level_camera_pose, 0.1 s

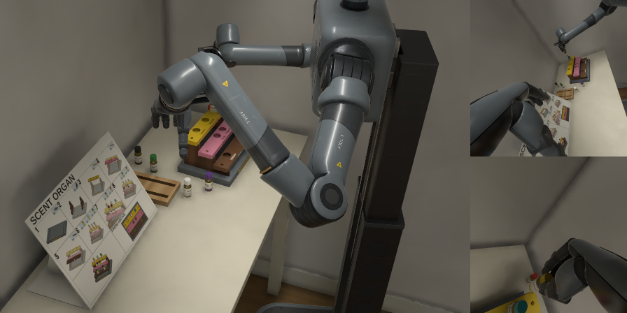R -38 1060 1907, 0 100 0, -34 0 94, 13, tips 16 30 124, 25 59 126, 6 60 125, -14 42 57. L -96 787 1135, -1 100 0, 30 1 -96, 96, tips 17 13 122, 29 -106 123, 6 -107 125, -18 -107 121. Base. Camera 1308, 2 59 81, 100 -4 0
R491765727500600500466500594013t500500500i500500500m500500500r500500500 L476697534499600500530501404096t500500500i500500500m500500500r500500500 B500500500

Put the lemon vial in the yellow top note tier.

R482762714500600500465500594000t502516495i499491497m500494497 L476697533499600500530501404096
